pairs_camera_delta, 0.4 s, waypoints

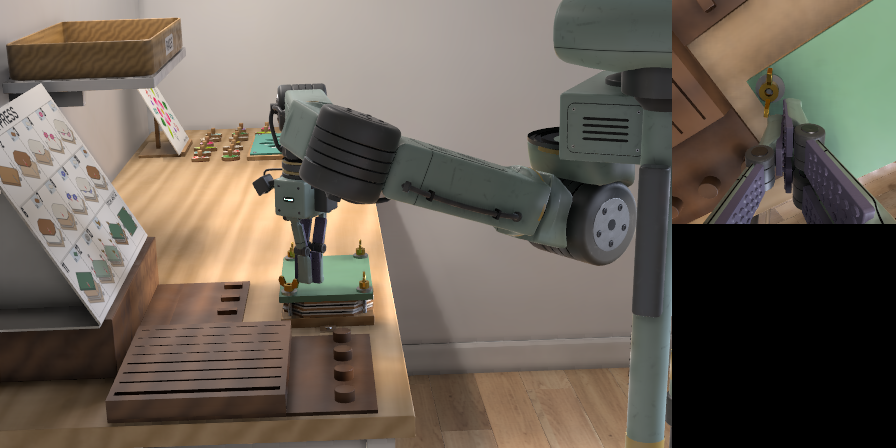R -43 71 1659, 2 96 27, 52 -24 82, 0. Base. Camera 587, -3 -96 -27

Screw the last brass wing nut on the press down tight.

position x=+0 y=+3 z=-10 rotation rx=-0.2 ry=-1.7 rz=-1.2 grip=+24 | base forward=+0 left=+0 turn_left=+0.0
